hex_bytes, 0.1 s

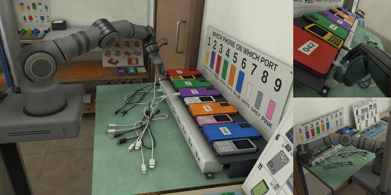R 86 434 1061, 31 95 1, 8 -2 -100, 3, tips 16 27 91, 15 47 92, 6 38 53. Base. Camera 502, 1 46 89, 100 -1 0

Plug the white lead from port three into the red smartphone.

8077FE804800800800FF5800800800800800800800800800800800800
